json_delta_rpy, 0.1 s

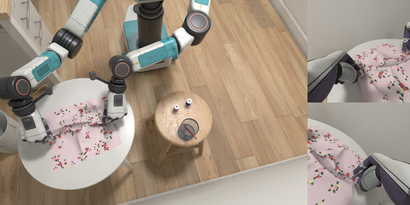R 681 -542 651, 2 0 -100, 100 5 2, 0, tips 14 42 119, 27 58 122, 4 54 123, -9 30 74, -17 31 64. L 658 -333 642, 5 -45 -89, -100 -6 -3, 0, tips 23 -50 121, 16 -58 121, 7 -34 72, -8 -28 64, -17 -31 56. Camera 937 -234 1387, -38 12 -92, 23 97 3

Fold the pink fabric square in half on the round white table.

{"right": {"position": {"x": 0.3, "y": 0.5, "z": 0.3}, "rotation": {"roll": 0.0, "pitch": 0.2, "yaw": 0.0}, "grip": 0.25, "thumb": {"thumb_x": 0.1, "thumb_y": -3.3, "thumb_z": 0.2}, "index": {"index_x": 0.1, "index_y": 3.1, "index_z": 0.7}, "middle": {"middle_x": 0.9, "middle_y": 4.3, "middle_z": 0.4}, "ring": {"ring_x": 0.1, "ring_y": 0.5, "ring_z": 1.5}, "little": {"little_x": -0.3, "little_y": -0.5, "little_z": 1.1}}}
